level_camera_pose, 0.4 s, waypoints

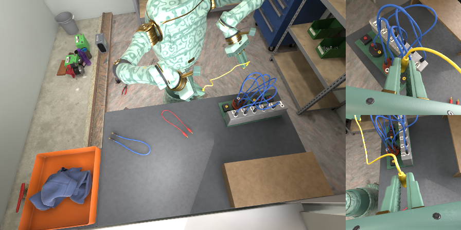R 69 577 397, 65 73 18, 26 0 -96, 11. L 301 654 597, 48 74 -46, -69 0 -72, 10. Base. Camera 1028, -6 89 45, 100 7 0
R517644349565573518526500404011 L575663399548574454431500428010 B500500500

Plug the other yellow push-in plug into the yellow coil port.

R518644349565574518526501404000 L576664399548574454430500428000 B534554541
